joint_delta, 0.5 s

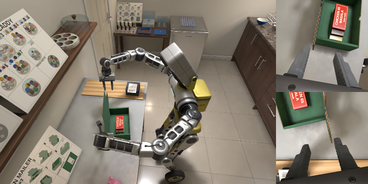R joints 108 28 -100 62 116 -90 -55, 557 -159 252, 0 23 -97, 100 -1 0, 44. L joints 95 43 -89 58 128 -86 -75, 562 225 222, -1 -62 -78, -100 1 0, 44. Torso joints 440. Base. Camera 416 799 1156, -6 -70 -71, -100 9 0

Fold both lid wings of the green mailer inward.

R450477473487488566490500 L449455504491481560500500 B500500500
